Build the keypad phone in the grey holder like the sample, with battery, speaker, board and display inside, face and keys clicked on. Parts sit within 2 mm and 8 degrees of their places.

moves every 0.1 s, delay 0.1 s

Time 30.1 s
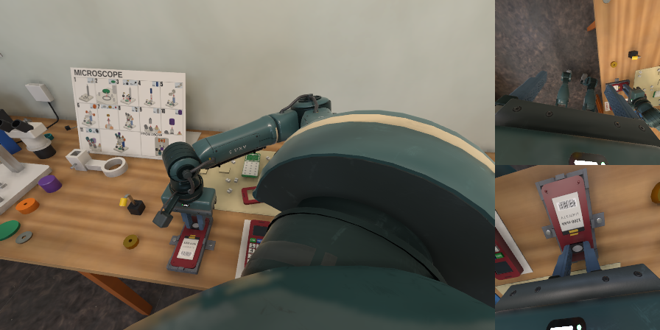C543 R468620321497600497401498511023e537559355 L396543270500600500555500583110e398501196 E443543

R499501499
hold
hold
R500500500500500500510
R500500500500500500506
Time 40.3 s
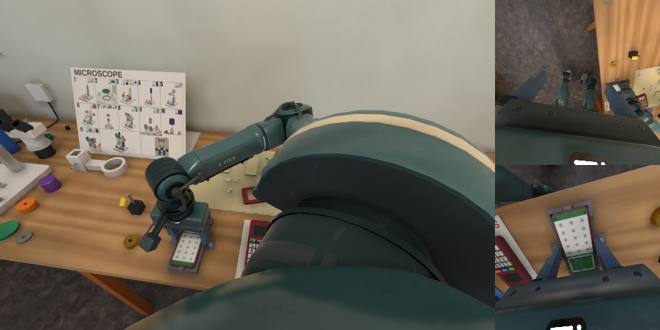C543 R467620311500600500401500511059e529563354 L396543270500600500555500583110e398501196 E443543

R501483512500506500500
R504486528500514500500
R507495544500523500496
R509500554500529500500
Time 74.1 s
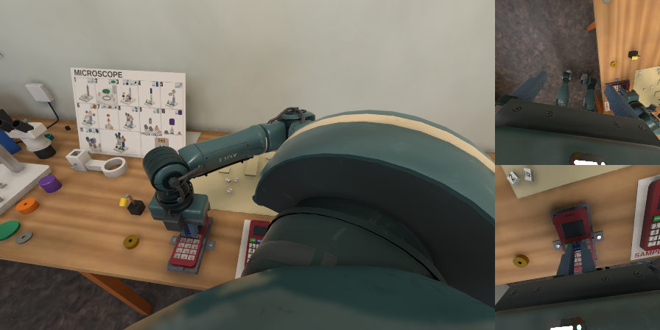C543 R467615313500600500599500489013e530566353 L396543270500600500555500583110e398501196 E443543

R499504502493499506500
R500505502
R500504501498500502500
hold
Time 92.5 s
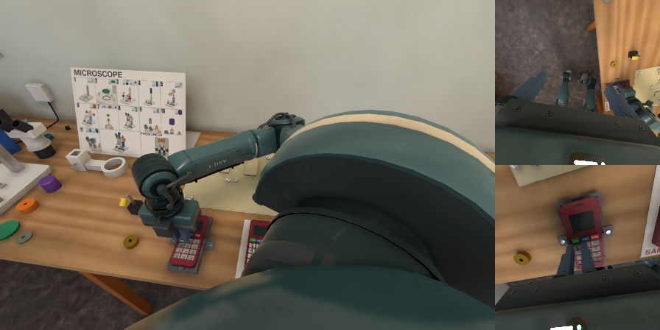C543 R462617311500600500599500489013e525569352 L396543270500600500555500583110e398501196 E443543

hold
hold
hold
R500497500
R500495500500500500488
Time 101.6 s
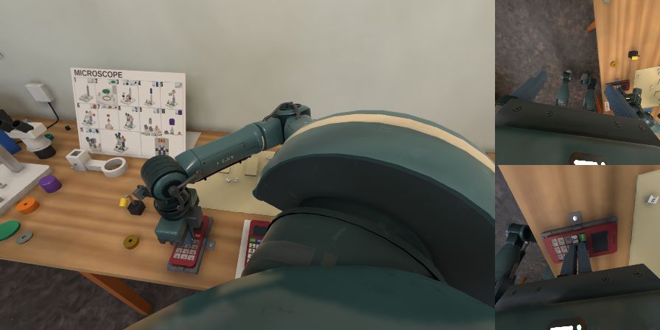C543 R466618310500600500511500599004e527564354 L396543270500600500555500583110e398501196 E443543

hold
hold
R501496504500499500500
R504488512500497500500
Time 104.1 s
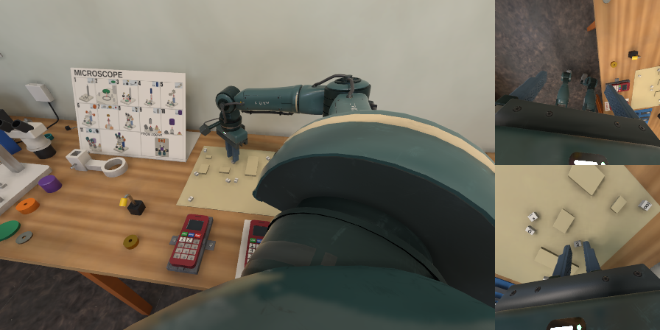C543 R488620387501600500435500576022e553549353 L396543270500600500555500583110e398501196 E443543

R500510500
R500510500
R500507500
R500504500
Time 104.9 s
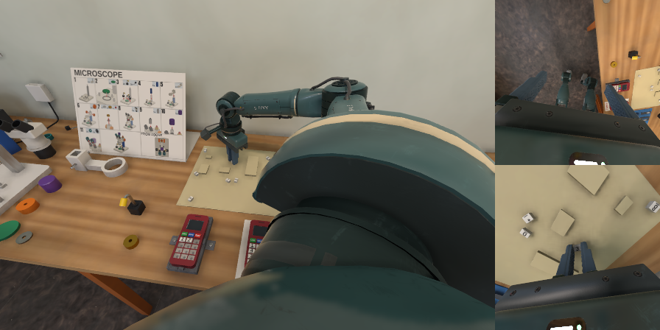C543 R488624387501600500434500575014e552550353 L396543270500600500555500583110e398501196 E443543

R500498500
R500488500
R500477498500502500500
R497473487500511500500
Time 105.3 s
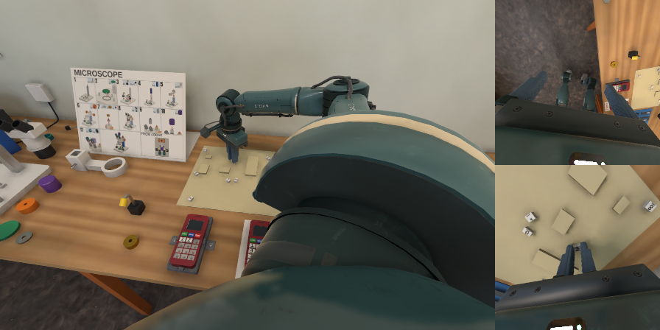C543 R489621387501600500435500576013e553549353 L396543270500600500555500583110e398501196 E443543

R494476474500523500500
R490485460500536500500
R488494450499544500500
R488500446499547500500
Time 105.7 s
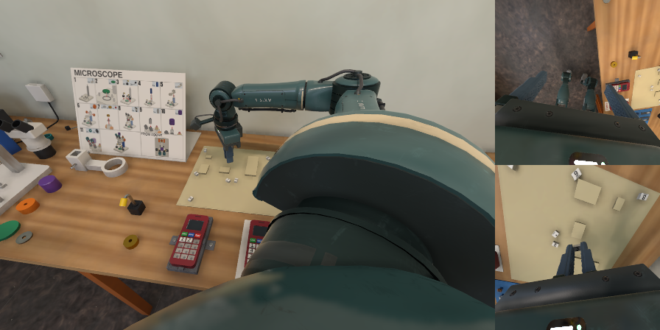C543 R485612374500600501469500595013e556546352 L396543270500600500555500583110e398501196 E443543

R488501447499548500500e498500501
R487501447500548500500e492501503
R487500447500548500500e489504504
R488500447499548500500e486509504
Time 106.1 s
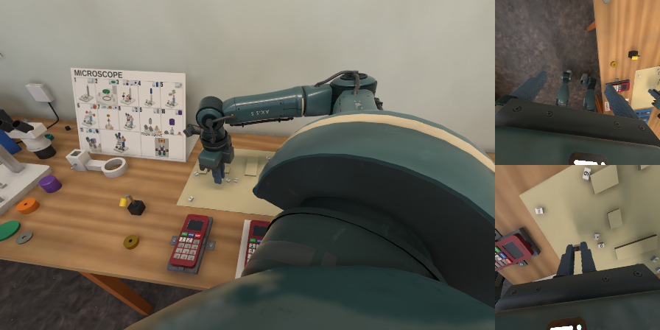C543 R480612351500600501536499593013e555546353 L396543270500600500555500583110e398501196 E443543

R488500448499547500500e481514504
R488501448500547500500
R487501447500548500500
R488500449499547500500
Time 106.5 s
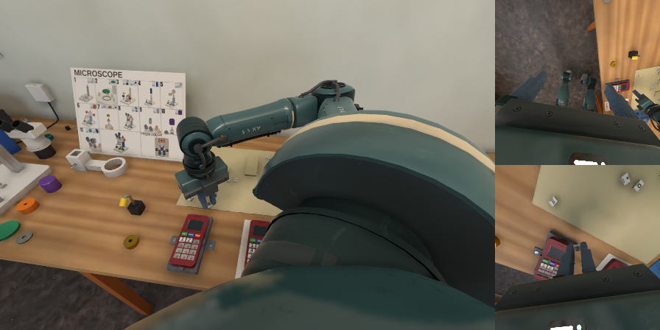C543 R475612329500600501587499549013e547552354 L396543270500600500555500583110e398501196 E443543

R488500452499544500500
R491504462500535500500
R494509475500523500500
R497509488499512500500
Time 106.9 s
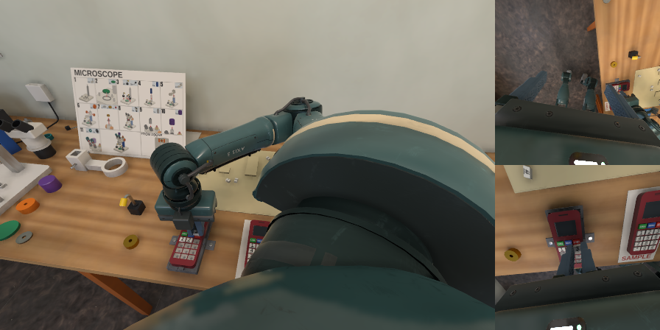C543 R471613311500600501600500495013e533561354 L396543270500600500555500583110e398501196 E443543

R499505496
R500502500
hold
hold
R500501500500500501500
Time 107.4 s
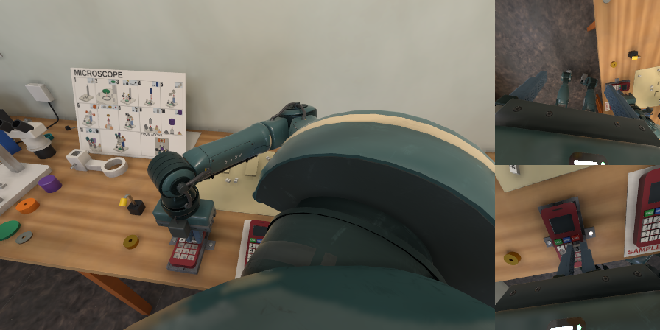C543 R470615309500600500599500488013e531564354 L396543270500600500555500583110e398501196 E443543

R500502501497500504500
R500504502494499506500
R500504502
R500504501498500501500
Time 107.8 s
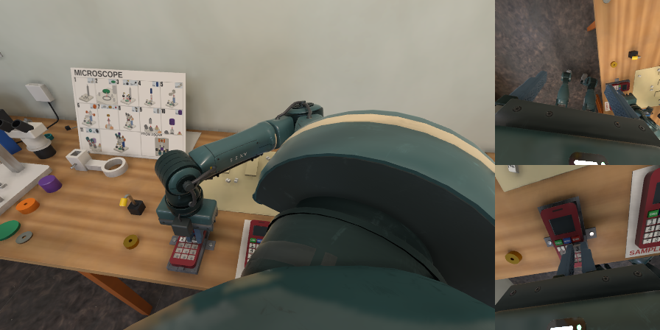C543 R470616309496600495599504489013e535563354 L396543270500600500555500583110e398501196 E443543

R500503501
R502502501
R501501501504500497500
R500502500507500494500
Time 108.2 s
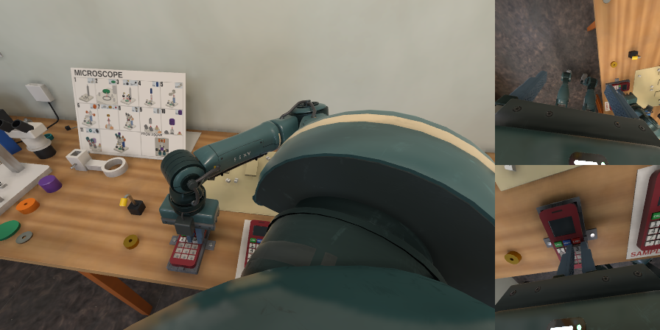C543 R471617310495600494599505489013e536563354 L396543270500600500555500583110e398501196 E443543

R499502500
hold
R500501500501500500500
hold
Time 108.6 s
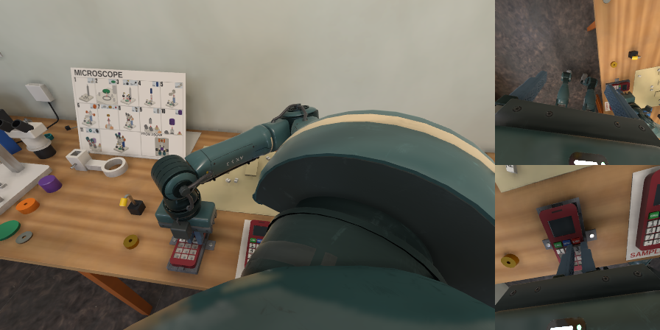C543 R470618310500600499599500489013e532564353 L396543270500600500555500583110e398501196 E443543

hold
hold
R500500500500500500510
R500500500500500500506
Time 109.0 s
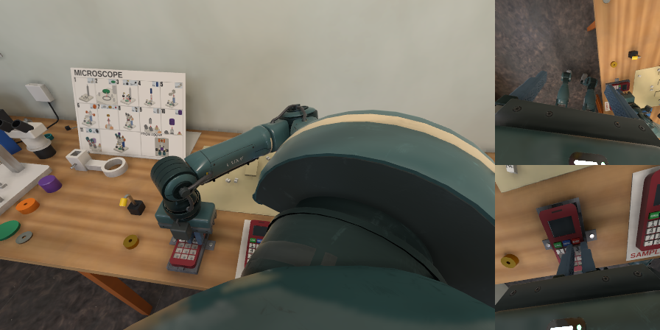C543 R470618310500600500599500489013e532565353 L396543270500600500555500583110e398501196 E443543

hold
hold
R500498500
R500496500
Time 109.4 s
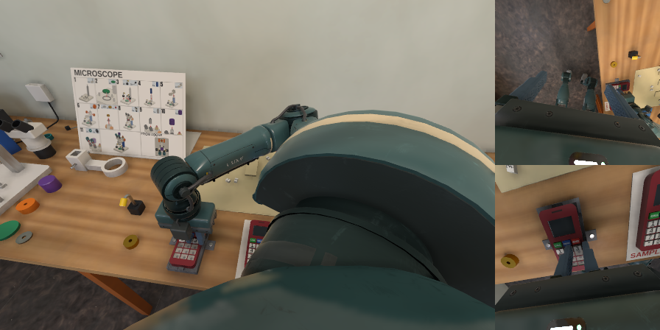C543 R470618310500600500599500489019e532565353 L396543270500600500555500583110e398501196 E443543

R500495499500500500488
hold
hold
hold
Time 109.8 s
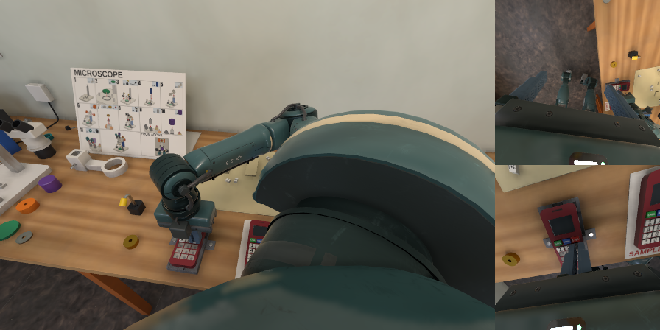C543 R470616309500600500599500489005e531564353 L396543270500600500555500583110e398501196 E443543

R500502500
R500506500
R500508500
R500507500
R500507500
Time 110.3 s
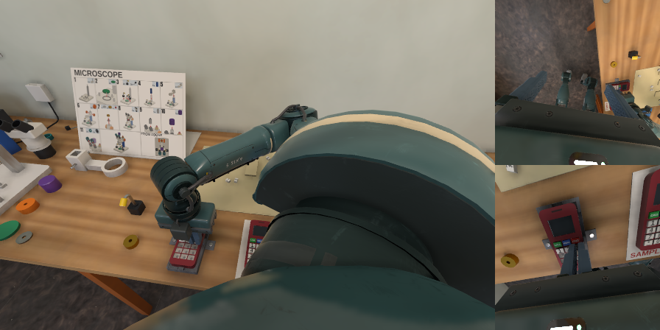C543 R470618309500600500599500489005e531565353 L396543270500600500555500583110e398501196 E443543

hold
hold
R503497504e504493502
R508489510499497499500
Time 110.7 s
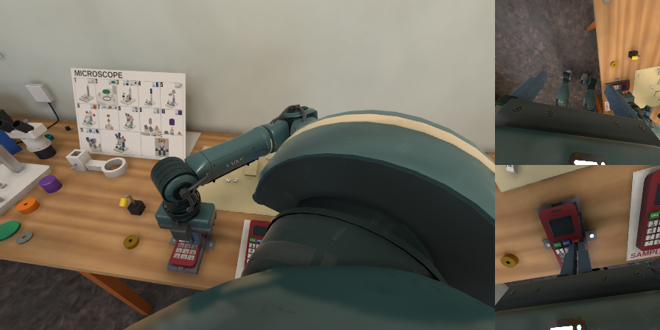C543 R471618310500600500599500489005e532564354 L396543270500600500555500583110e398501196 E443543

R518488524499493500500
R528494538500489500518
R535499546500487500500
R536499548500486500500
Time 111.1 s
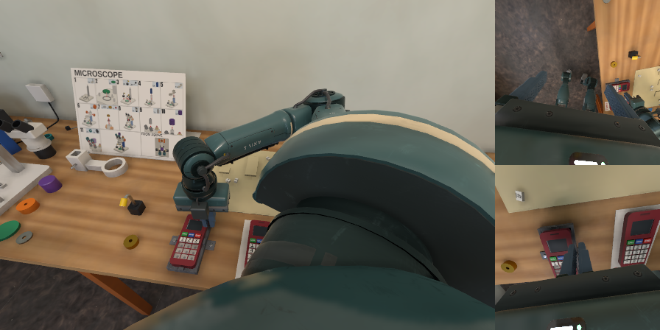C543 R479615321500600500600500501011e544556354 L396543270500600500555500583110e398501196 E443543

R536499549500486500500
R536500549500486500500
R536500549500485500500
R537499549500485500500
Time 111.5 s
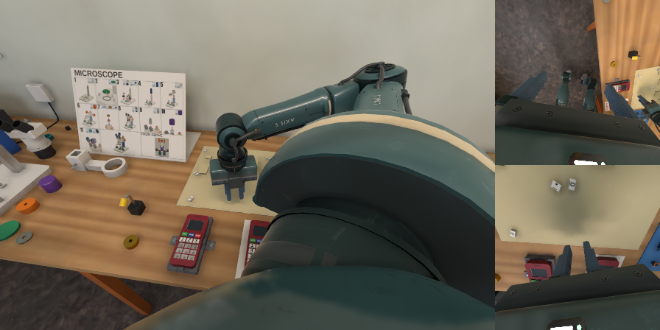C543 R495615342500600499598500521023e565541349 L396543270500600500555500583110e398501196 E443543

R537499549501485500500
R536500549501486500500e518485486
R536500548500486500500
R536500548500485500500
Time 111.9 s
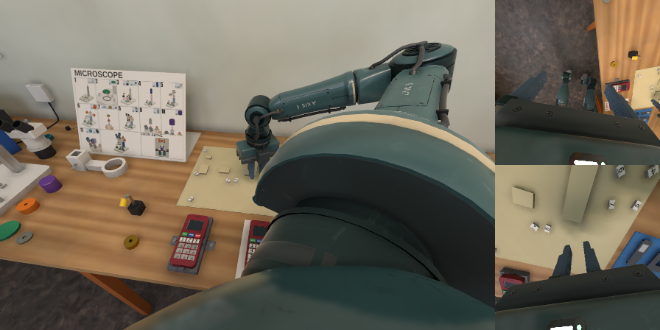C543 R510615363500600499592500540023e575531342 L396543270500600500555500583110e398502196 E443543

R537500548500485499500
R536500548500486499500
R534501546501486500500
R530503541501487500500
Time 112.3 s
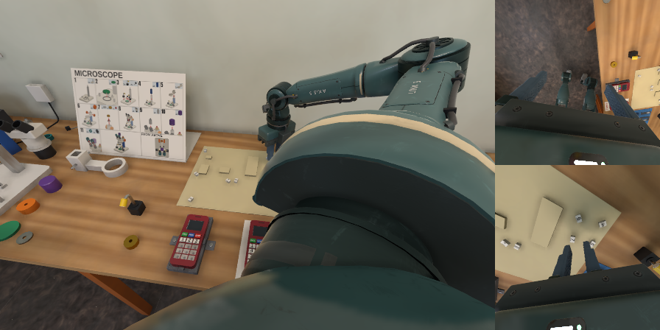C543 R526615384501600499581500558023e578529339 L396544270500600500555500583110e398501196 E443543

R520511526500492500500
R509517512500496500500
R502514504
hold
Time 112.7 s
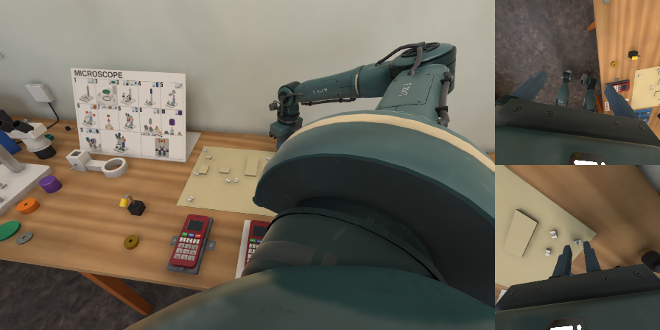C543 R533620393500600499575501566023e576531341 L396543270500600500555500583110e398501196 E443543

R500501500
hold
hold
R499505500
R499509500500499500500
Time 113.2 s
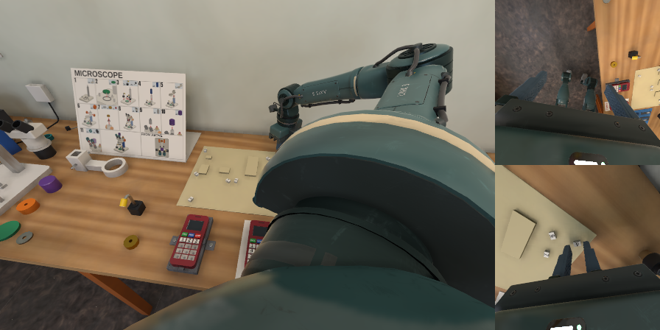C543 R533621393500600499575500566023e575531342 L396543270500600500555500583110e398501196 E443543

R500510500
R500507500
R500504500
R500502500500500500486
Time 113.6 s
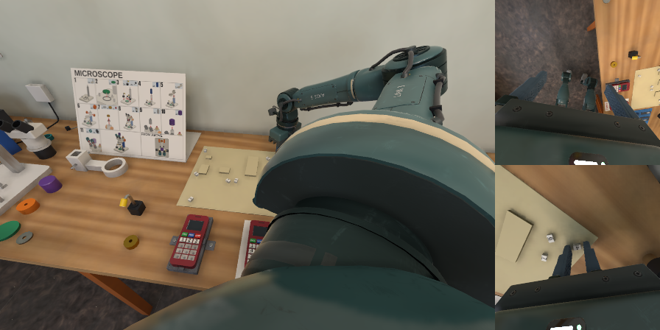C543 R533624393500600499574500567023e574533343 L396543270500600500555500583110e398501196 E443543

hold
hold
hold
R499498500
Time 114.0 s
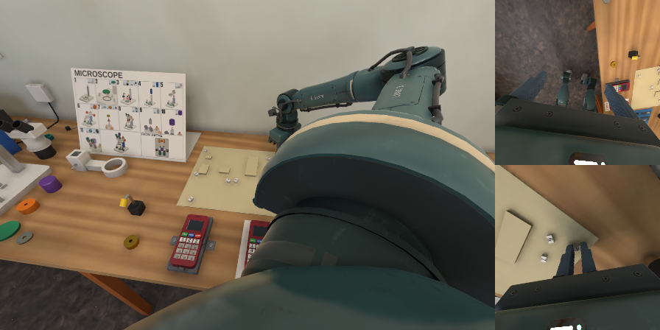C543 R533625393500600499574500567013e574533343 L396543270500600500555500583110e398501196 E443543

R499486499500500500495
R497474497500498500500
R487471484500488500500
R475477468500476500500
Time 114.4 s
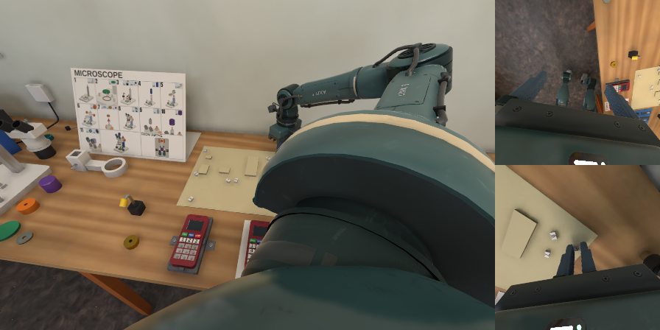C543 R532617392500600499572500569013e576530340 L396543270500600500555500583110e398501196 E443543

R465487457500467500500e504498496
R460496452500463500500e499504501
R458500450500462500500e495507505
R458501449500461500500
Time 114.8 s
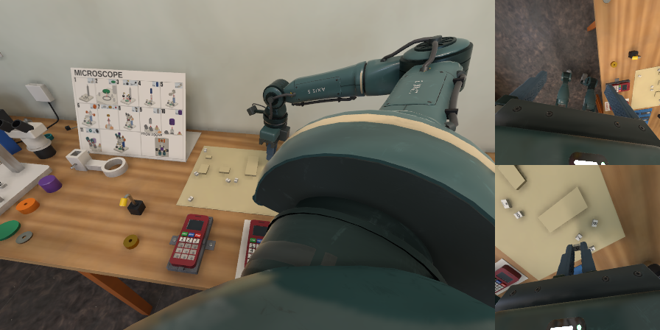C543 R519612377501600500538500593013e578529339 L396543270500600500555500583110e398501196 E443543

R458501450499461500500
R459501450499462500500
R458501449500462500500
R459501449500462500500
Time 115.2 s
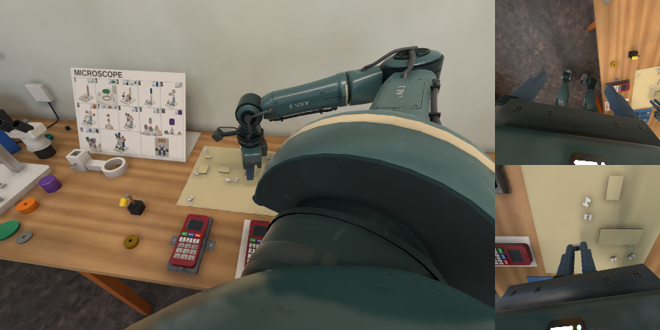C543 R501612355501600500481500598013e572535345 L396543270500600500555500583110e398501196 E443543

R458500449499462500500
R458500450499462500500
R458500450500462500500e444533515
R458500450500462500500
